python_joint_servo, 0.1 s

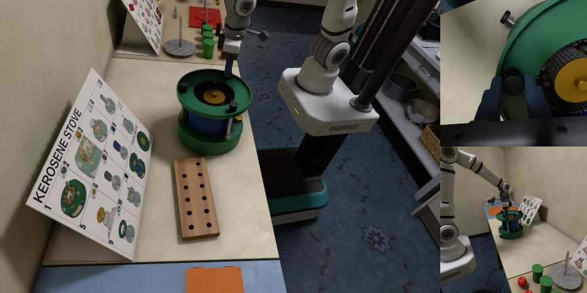R joints -11 10 118 0 52 34, 474 78 211, 0 0 -100, 40 92 0, 24. Torso joints 474. Base. Camera 755 846 722, -25 -63 -73, -96 23 13
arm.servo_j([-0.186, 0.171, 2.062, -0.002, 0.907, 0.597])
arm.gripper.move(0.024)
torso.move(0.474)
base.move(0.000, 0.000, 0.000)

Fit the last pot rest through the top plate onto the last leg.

arm.servo_j([-0.187, 0.181, 2.067, -0.007, 0.888, 0.601])
arm.gripper.move(0.000)
